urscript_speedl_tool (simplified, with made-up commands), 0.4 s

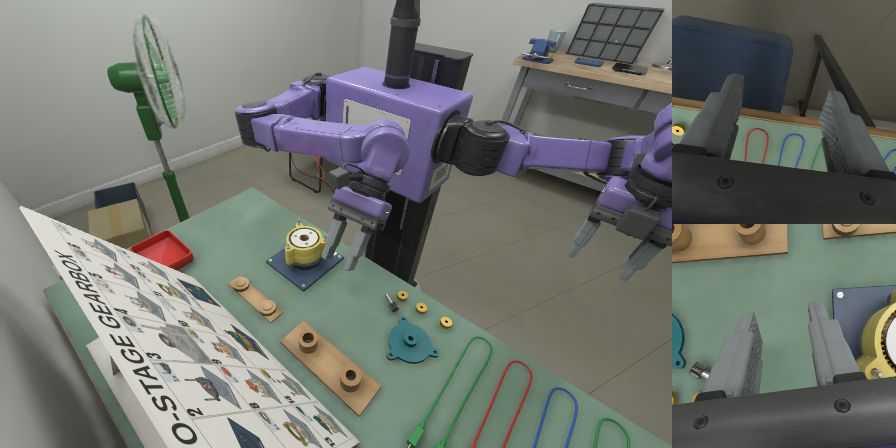R 20 411 397, -34 80 -50, -82 0 57, 37. L 430 349 348, 0 100 0, 75 0 -66, 60. Camera 501, 2 64 77, 100 -3 0

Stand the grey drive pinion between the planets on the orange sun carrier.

right: speedl(in_tool([-0.050, -0.068, -0.005, 0.58, 0.46, -0.58]), a=5)
right: rq_move(211)
left: speedl(in_tool([0.000, 0.000, 0.000, 0.00, 0.00, 0.00]), a=5)
left: rq_move(93)
